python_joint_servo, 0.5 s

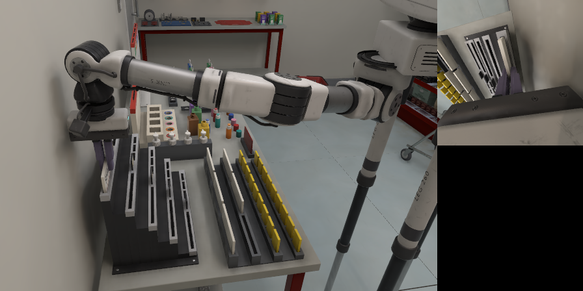R joints -45 103 90 48 81 99 74, 870 237 242, 0 0 -100, 97 22 0, 5. Torso joints 665. Base. Camera 610 822 656, 3 -86 -52, -100 -5 3
arm.servo_j([-0.785, 1.793, 1.565, 0.831, 1.408, 1.720, 1.285])
arm.gripper.move(0.005)
torso.move(0.665)
base.move(0.000, 0.000, 0.000)

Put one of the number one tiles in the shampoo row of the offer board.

arm.servo_j([-0.783, 1.793, 1.566, 0.828, 1.408, 1.722, 1.286])
arm.gripper.move(0.024)
